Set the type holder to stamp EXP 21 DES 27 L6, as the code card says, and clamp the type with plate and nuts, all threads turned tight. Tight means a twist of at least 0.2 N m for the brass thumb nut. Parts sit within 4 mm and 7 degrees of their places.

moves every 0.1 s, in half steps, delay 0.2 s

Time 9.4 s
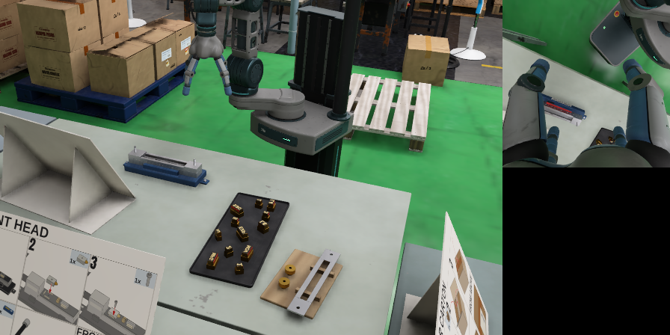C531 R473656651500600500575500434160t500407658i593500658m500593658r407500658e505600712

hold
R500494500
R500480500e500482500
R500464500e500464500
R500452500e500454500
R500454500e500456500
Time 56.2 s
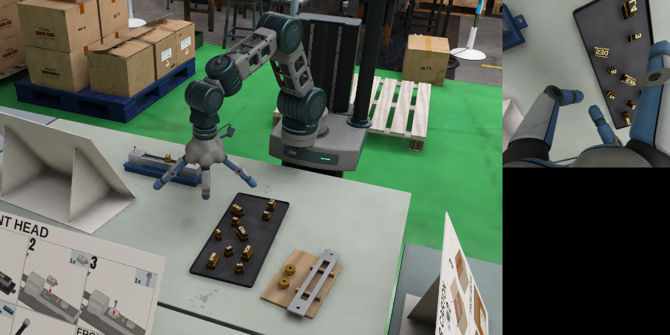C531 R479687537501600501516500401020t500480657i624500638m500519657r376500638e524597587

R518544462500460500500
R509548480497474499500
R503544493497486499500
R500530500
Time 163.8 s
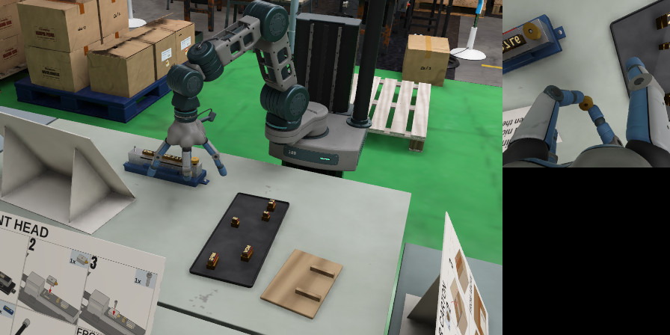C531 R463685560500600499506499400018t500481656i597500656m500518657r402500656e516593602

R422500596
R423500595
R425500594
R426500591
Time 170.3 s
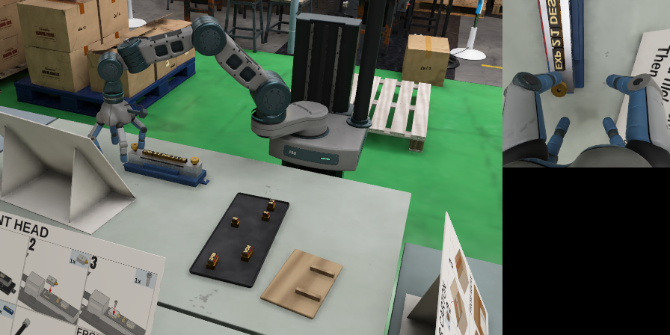C531 R408695606501600500408501460110t500432657i561500658m500561657r439500658e475609619

R469500532t500505501
R482500552
R504502554
R528502536t500495500
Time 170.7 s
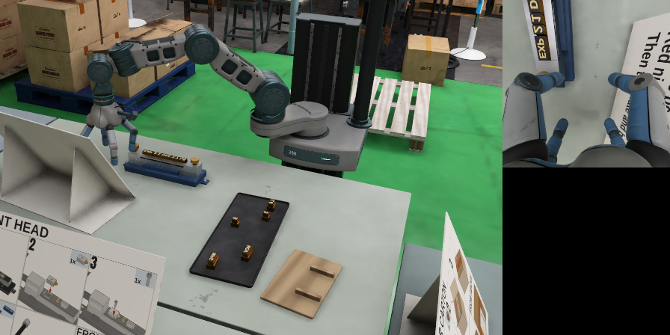C531 R401694605500600500408500461107t500438658i564500658m500564658r436500658e470615619

R540500510t500493500
R543500486t500492500
R531500468t500493500
R514500452t500497499
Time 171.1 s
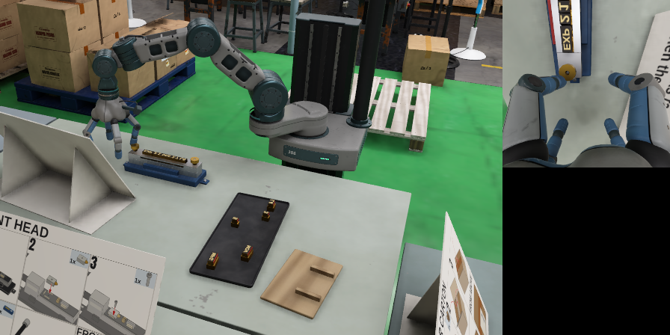C531 R404695614500600500408500460105t500440658i564500658m500564658r436500658e473610623

R493500457
R474500471
R462500493t500503500
R462500515t500504500
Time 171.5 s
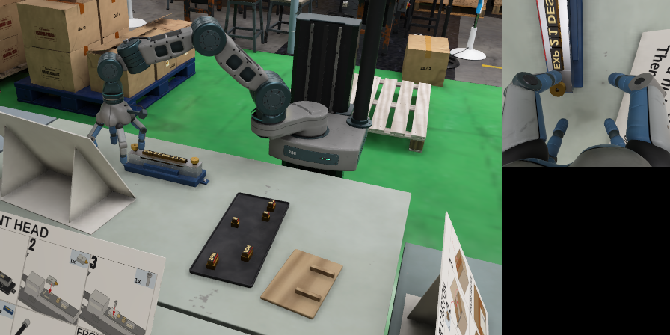C531 R407695606500600500408500460114t500431657i564500658m500564658r436500658e475609619

R470500531
R481500552t500505501
R505500556
R530500535
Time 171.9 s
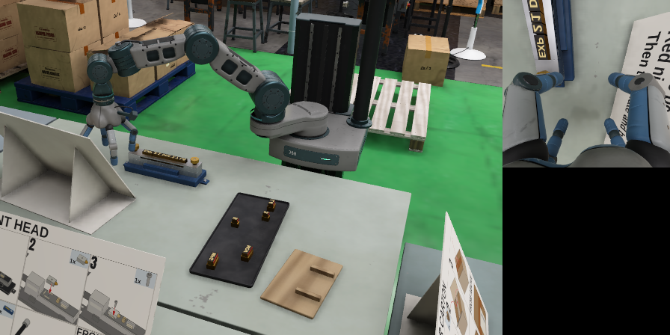C531 R401694605500600500408500461108t500437657i564500658m500564658r436500658e470615619

R541500509t500493500
R542500484t500492500
R532500469
R517500453t500497500
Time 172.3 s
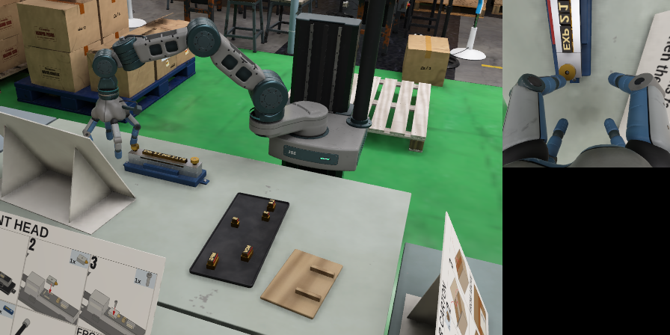C531 R404695614500600500408500460105t500440658i564500658m500564658r436500658e473610623

R495500456t500501500
R474500471
R462500493t500504500
R461502513
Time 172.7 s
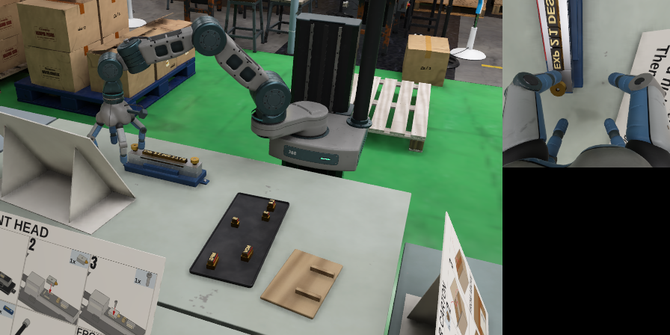C531 R407694606500600500408500460114t500431658i564500658m500564658r436500658e475609619

R470500531t500505500
R484500553t500505500
R507502555
R529502534t500496500
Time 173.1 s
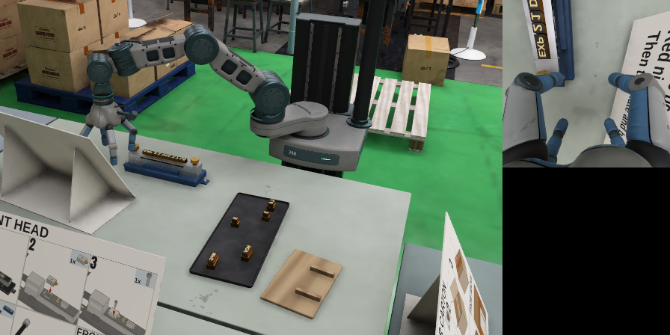C531 R401694605500600500408500461108t500437658i564500658m500564658r436500658e470615619

R541500509t500493500
R543500486t500492500
R534500478t500492500
R520500480t500497500
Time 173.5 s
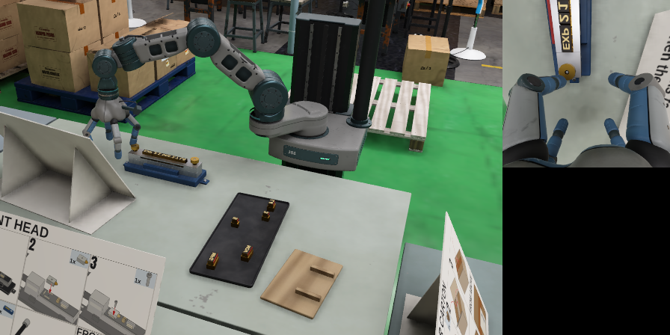C531 R404695614500600500408500460105t500440657i564500658m500564658r436500658e473610623

R506500491t500500499
Rt500502500
R499500503t500503500
hold
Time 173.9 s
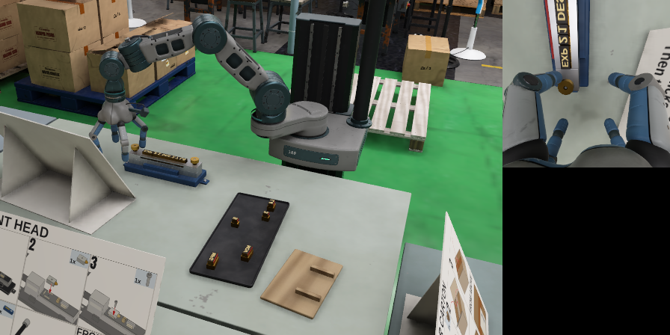C531 R408695610500600500408500460113t500432657i564500658m500564658r436500658e476608621

hold
hold
Rt500503501
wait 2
R498500482t500503500
R493500467
R480502465
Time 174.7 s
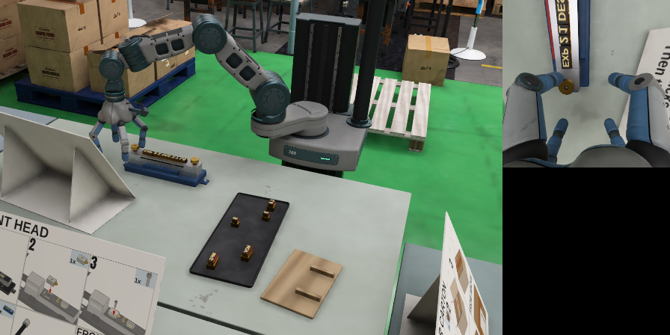C531 R408695610500600500408500460111t500434658i564500658m500564658r436500658e476608621

R466502477t500506500
R460500500t500507500
R462500522
R478500540t500504500
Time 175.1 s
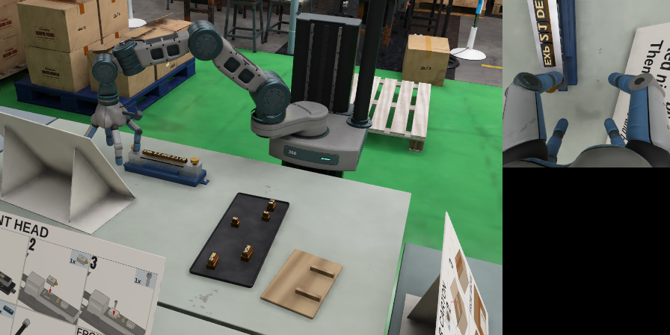C531 R404695604501600500408501460110t500435658i564500658m500564658r436500658e473612618

R497500547
R520500535t500497500
R535500518t500494500
R543502496t500491500
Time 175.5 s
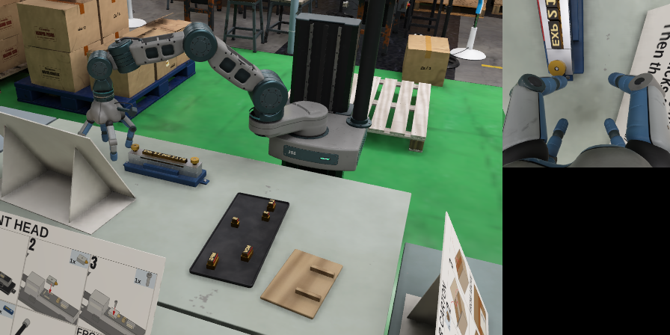C531 R400695612500600500408500461102t500443657i564500658m500564658r436500658e470614622

R540502477t500490500
R527500456t500491500
R506500451
R482500462t500501500
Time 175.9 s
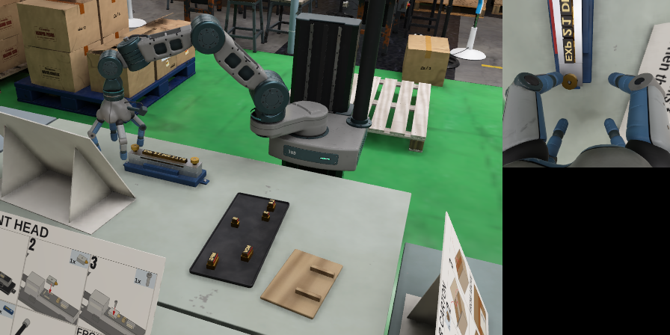C531 R408695611500600500409500460112t500433657i564500658m500564658r436500658e475608622

R468502480t500502500
R462500503t500503500
R464500518t500505500
R474500526t500506500
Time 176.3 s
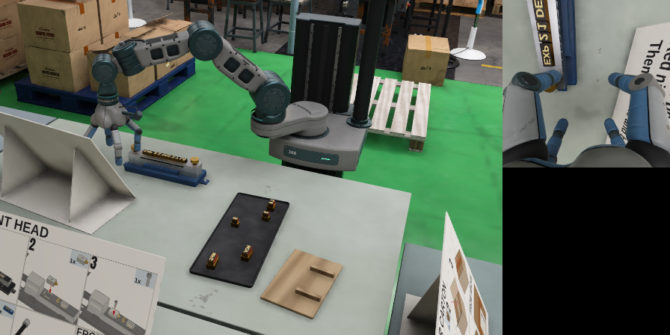C531 R404695604501600500408501460115t500430657i564500658m500564658r436500658e473612618

Rt500504500
R499502513
R503500501
R502500499t500497500
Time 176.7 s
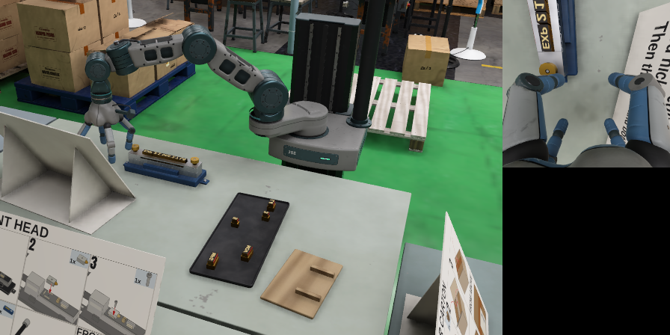C531 R399695607500600500408500461107t500438657i564500658m500564658r436500658e469615620

R503500498
R503500498t500496500
Rt500495500
R502500499
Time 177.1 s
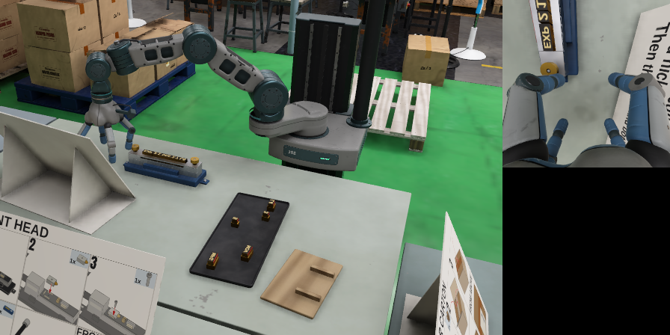C531 R400695607500600500408500460106t500439657i564500658m500564658r436500658e469615620

Rt500494500
hold
R504498499t500504500i495500500m500495500r506500500
R504488499500498500500t500511500i489500500m500489500r512500500
R507478500500494500500t500512500m500489500
R512478504500478500500t500512500i489500500m500489500r512500500
R517486508500460500500t500512500i488500500m500488500r512500500
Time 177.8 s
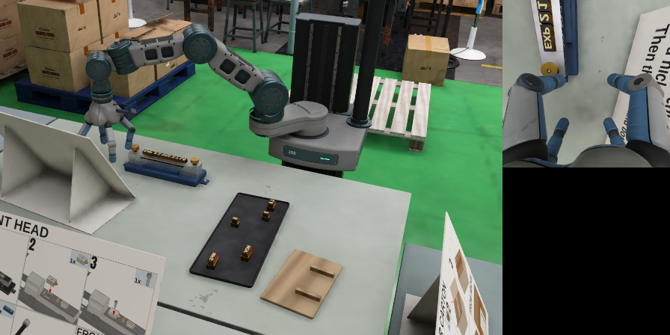C531 R400694607500600500409500459099t500442658i560500658m500560658r441500658e470615620

R524492511500444500500t500512500i487500500m500488500r512500500
R528496513500434500500t500512500i487500500m500487500r513500500
R528500513502428499500t500512500i486500500m500487500r513500500
R529500512502422499500t500512500i486500500m500487500r513500500
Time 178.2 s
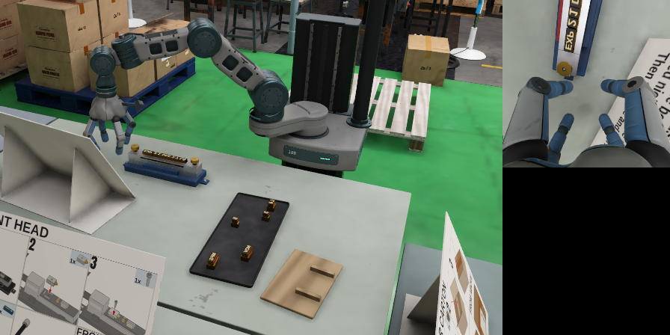C531 R404690608500600500424500435069t500458658i546500658m500546658r455500658e473610622

R531500511500420500500t500506500i492500500m500488500r511500500
R530498514500420500500t500504499i493500499m500493499r506500499
R529498515502420499500t500503499i495500498m500496498r504500498
R529500512502422499500t500507498i489500496m500491496r509500496
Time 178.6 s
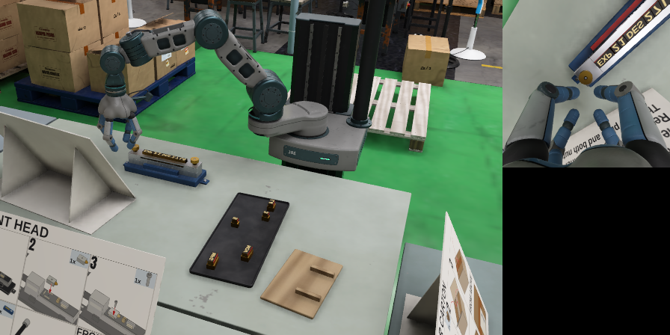C531 R410690611500600500471500404040t500472658i530500658m500531658r470500658e478604624

R529504512502428499500t500501500i496500499m500496499r504500499
R526506511500434500500t500504498i492500497m500491497r509500497
R517514508500444500500t500497501i504500502m500503502r496500502e510494501
R509520503500456500500
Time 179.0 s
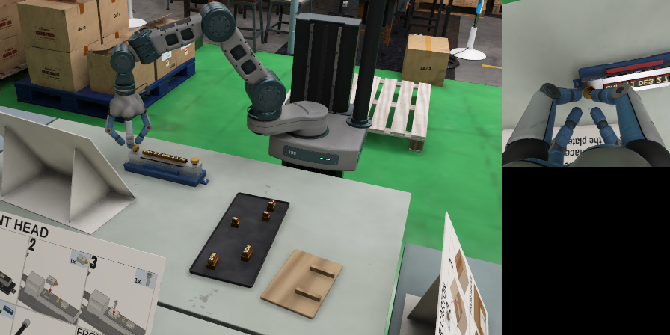C531 R416691614500600500529500404028t500476656i522500656m500523655r477500655e483600627

R504520499502476499500
R501514502m500503501
R500510500
R502506499
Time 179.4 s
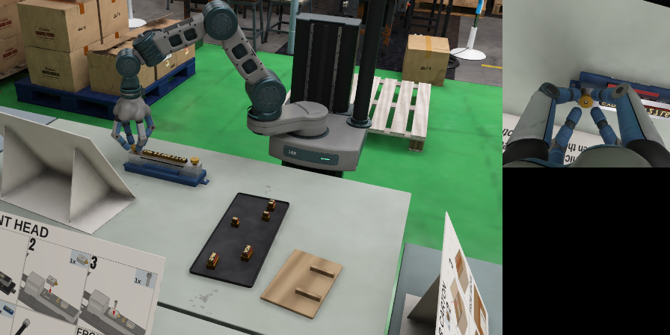C531 R419694615500600500558500419032t500474657i525500657m500525657r474500657e484599627

R500502500
hold
R500500500
hold
Rt500504500i495500500m500496500r504500500
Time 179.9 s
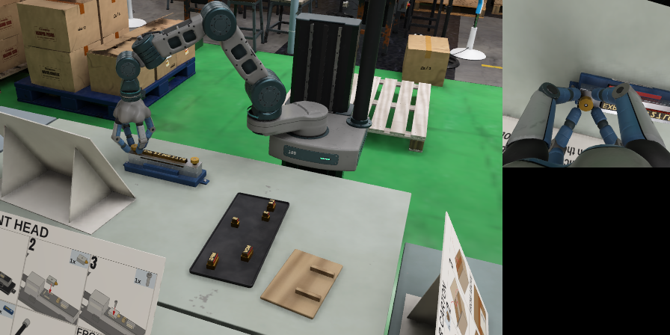C531 R419696615500600501558500419034t500474657i526500657m500526657r474500657e483600627

hold
Rt500504500i495500500m500495500r504500500
Rt500504500i495500500m500495500r504500500
Rt500504500i495500500m500495500r504500500
Rt500499500i499500500m500495500r504500500
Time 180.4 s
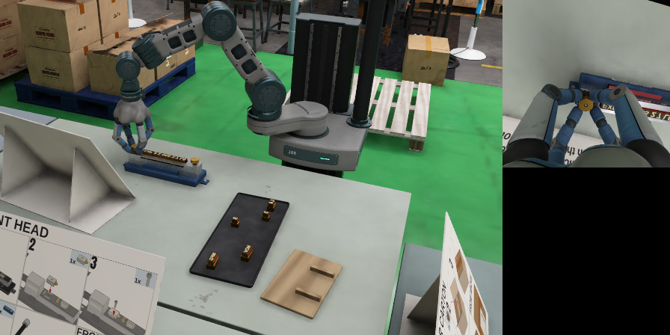C531 R419696615500600501558500419025t500478657i521500658m500522657r477500657e483600627

Rt500510495i484500492m500485492r515500493
Rt500520488i469500480m500470481r530500481
R500500500500504500500t500524486i464500475m500465476r535500476
R500498500500524500500t500521488i468500479m500471480r530500480
R500498500500546500500t500522487i466500476m500467477r533500477
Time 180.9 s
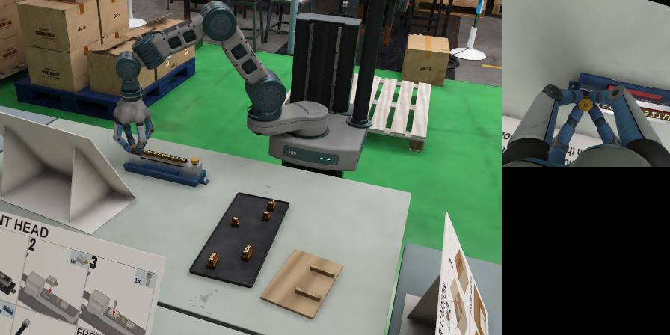C531 R419696615500600501558500419020t500480657i519500657m500518657r480500657e483600627

R500498500498570501500t500518490i471500481m500473482r527500483
R500498500498588501500
R500498500500596500500t500519490i469500480m500471481r529500482
R500498500500594500500t500522487i466500476m500467477r533500477
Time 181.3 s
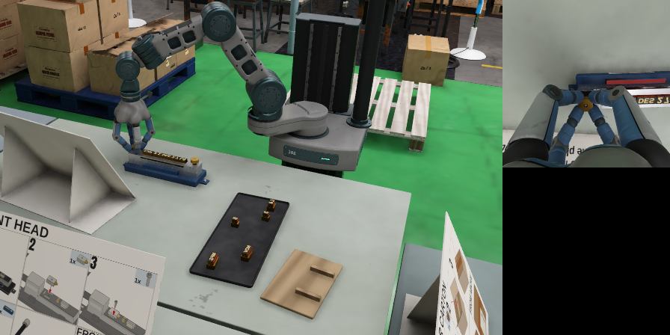C531 R419696615500600500529500404018t500481656i518500657m500518657r481500656e483600626

R500498500500568500500t500524486i462500473m500464474r536500474
R500498500500540500500t500520489i468500479m500470480r530500480
R500498500500520500500t500519490i469500480m500471481r529500481
Rt500522488i466500476m500467477r533500478
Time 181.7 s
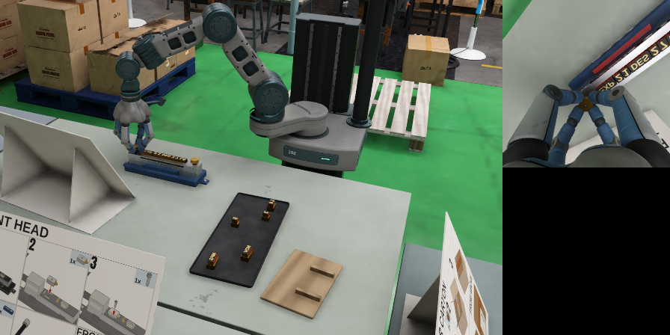C531 R419696615500600500466500406018t500481656i518500657m500518657r481500656e484601624

Rt500524485i462500472m500464473r536500473
Rt500526485i461500471m500462472r538500472
hold
Ri461499470
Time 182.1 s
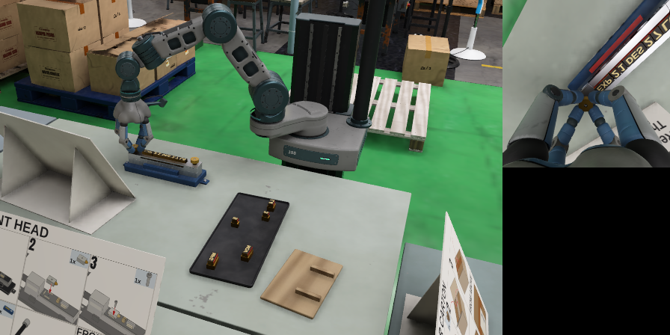C531 R419696615500600500459500409018t500480656i518500657m500518656r481500656e484601624

R501496502
hold
hold
R501496502500544500500
R501496502500586500500
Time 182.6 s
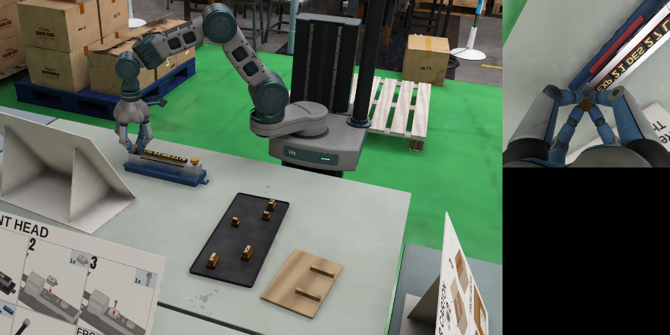C531 R419696615500600500459500409018t500481656i518500657m500518657r481500656e484601624

R500496500500602500500
R501496502500598500500
R501496502500572500500
R503496501500544500500
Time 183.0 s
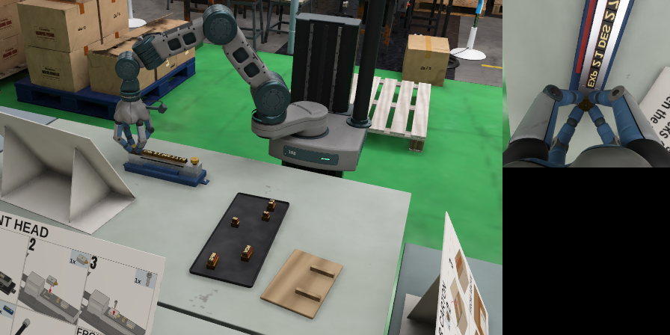C531 R419696615500600500415500447018t500480656i518500657m500518657r481500656e484601623

R503496501500522500500
hold
hold
R503496501500544500500
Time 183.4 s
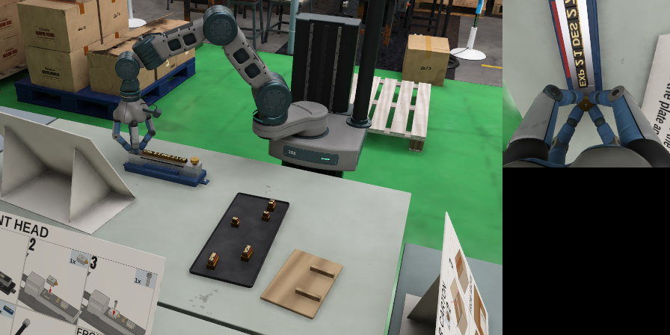C531 R419696615500600500404500473019t500480656i518500657m500518657r480500657e485602622

R503496501500586500500
R503496501500600500500i462499472r538499471
R501496502500598500500
R503496501500574500500
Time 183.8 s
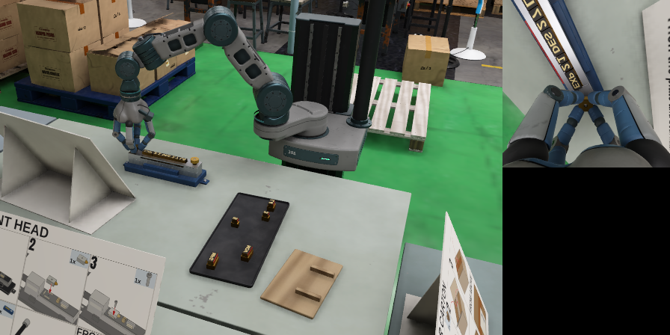C531 R419696615500600500401500513017t500482656i517500656m500518656r481500656e485602621

R503496501500544500500
R503496501500520500500
Rt500524485i462499471m500462470r538499471
hold
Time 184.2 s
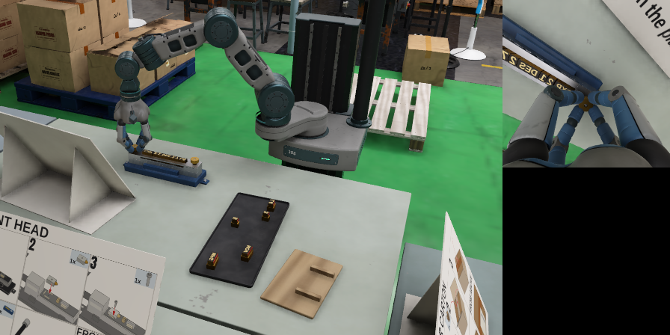C531 R419696615500600500416500555017t500482656i517500656m500518657r481500656e485603620

R503496501500504500500
Ri462499472m500462471r538499472
Rt500518489i470499480m500470479r530499480
Rt500506497i489500495m500489495r511500495
R503490501t500499500i501500500m500501500r499500500
R504474499t500497500i503500500m500503500r497500500
R509460499500498500500t500496500i503500499m500503499r496500499
R516466495500482500500i504500499m500503499
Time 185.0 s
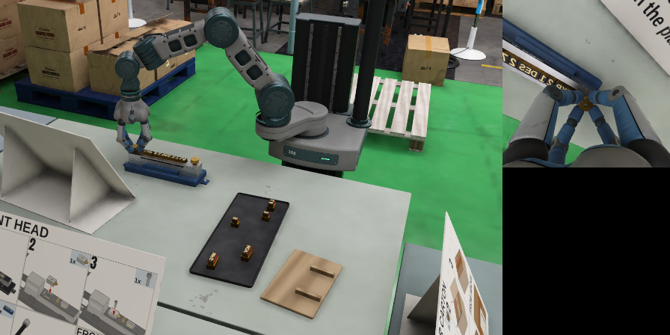C531 R419696615500600500417500556020t500481656i519500657m500520657r480500657e486602620

R521482491499464498500t500497501i505500500m500504500r497500500
R527490487499446498500t500497501i504500501m500504501r497500501
R536494486500432500500i503500501
R541496483500416500500t500498501r498500501
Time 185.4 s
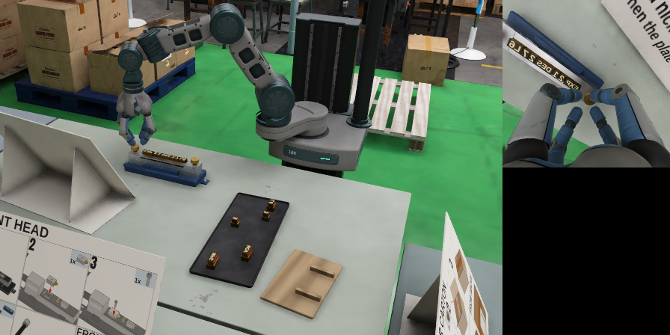C531 R422689614500600500410500544028t500477656i523500656m500523657r476500656e490599620

R541498483502406499500
R541500486502402499500
R540500484500402500500
R538500485500402500500
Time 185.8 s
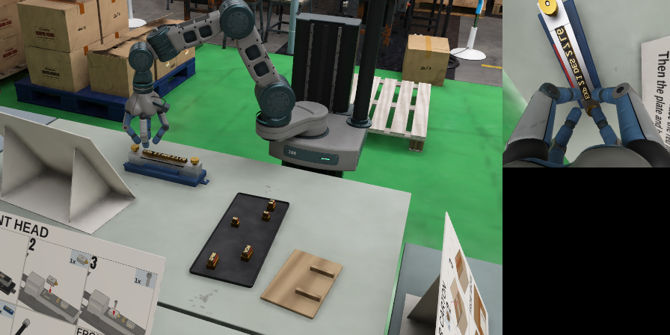C531 R430688611500600500401500485033t500474657i526500657m500526657r474500657e497595620

R536500486502400499500
R535500487502400499500
R536500486501402497500
R536500486501402497500
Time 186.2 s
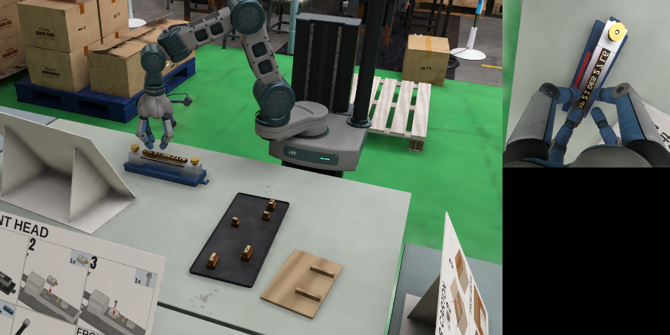C531 R438688607499600500438499421033t500474658i526500657m500526657r474500657e503592620

R535500487500400500500
R535500487500400500500
R536498486500400500500
R538498485502402499500
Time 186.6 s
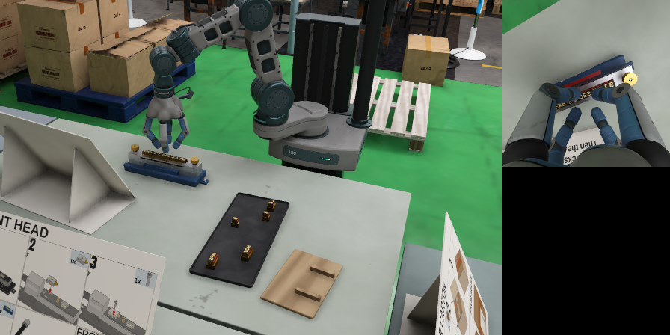C531 R446688605500600500509500400033t500474658i526500657m500526657r474500657e508590622

R538500485502402499500
R540500484500400500500
R541500483500402500500
R541502486500410500500
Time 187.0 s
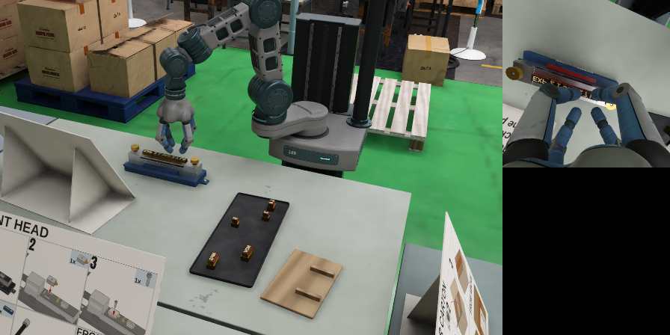C531 R454688601500600501574500433033t500474658i526500657m500526657r474500657e514589624

R538504485499420498500
R532508487501436497500e515498505
R525512491500452500500e509498499
R517522494500472500500e501500497
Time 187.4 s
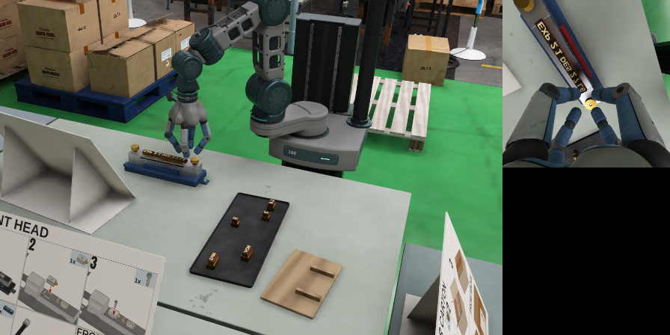C531 R463689598500600500600500496033t500474658i526500657m500526657r474500657e519588628

R508526497500488500500
R503522498
R502516499
R500510500
